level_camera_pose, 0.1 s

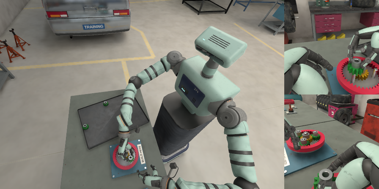R -3 753 174, 52 75 -41, -62 1 -78, 8, tips 13 25 104, 13 52 105, 5 38 53. L 75 730 117, -24 71 66, 94 0 34, 40, tips 12 -3 104, 13 -75 106, 5 -36 62. Base. Camera 878, 6 77 63, 100 -8 0
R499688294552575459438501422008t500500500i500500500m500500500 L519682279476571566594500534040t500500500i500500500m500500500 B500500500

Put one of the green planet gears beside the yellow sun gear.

R499689293552575458437500422000t501509498i502490497m500500501 Lt500499500i499499500
